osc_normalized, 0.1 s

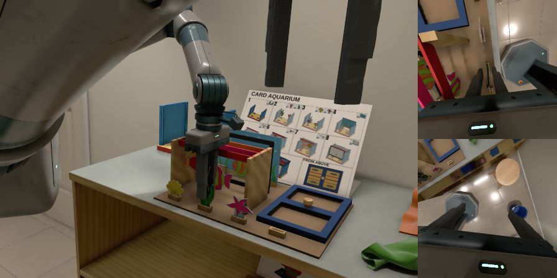R 419 -386 384, 0 -1 -100, 0 -100 1, 128. L 468 50 58, 0 1 -100, -81 -58 -1, 27. Base. Camera 174 -728 423, 34 90 -26, 94 -34 5

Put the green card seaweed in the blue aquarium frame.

[0.000, 0.000, 0.000, 0.000, 0.000, 0.000, -1.00, 0.000, -0.002, -0.002, 0.000, 0.000, 0.000, 0.58, 0.000, 0.000, 0.000]
